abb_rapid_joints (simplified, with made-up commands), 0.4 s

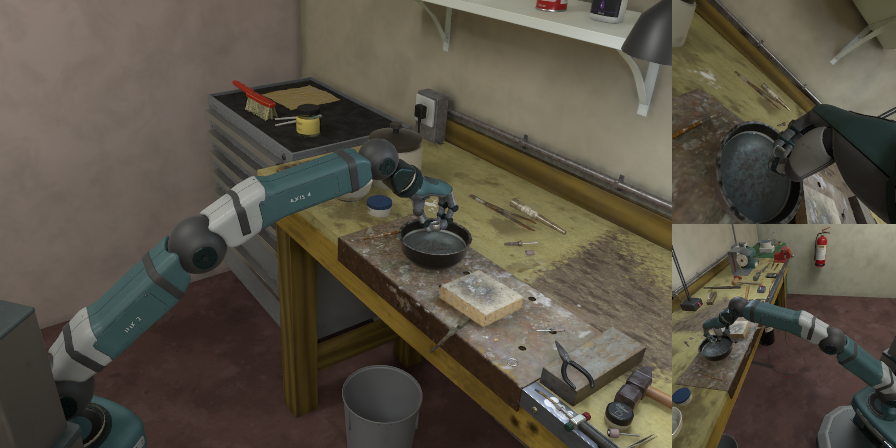R joints 47 44 36 51 0, 589 -546 988, 14 -15 -98, 67 -72 20, 13, tips 15 31 124, 23 60 125, 6 60 125. Torso joints 372. Camera -562 -684 1627, 83 26 -49, 30 -95 1
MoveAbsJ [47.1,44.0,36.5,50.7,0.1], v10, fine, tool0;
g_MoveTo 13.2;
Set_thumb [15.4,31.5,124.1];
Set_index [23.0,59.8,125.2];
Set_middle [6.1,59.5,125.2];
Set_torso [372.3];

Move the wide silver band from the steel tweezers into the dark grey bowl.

MoveAbsJ [47.2,46.5,36.5,52.2,-0.1], v100, fine, tool0;
g_MoveTo 0.1;
Set_thumb [18.0,51.5,117.0];
Set_index [21.4,48.0,121.0];
Set_middle [5.9,51.5,122.0];
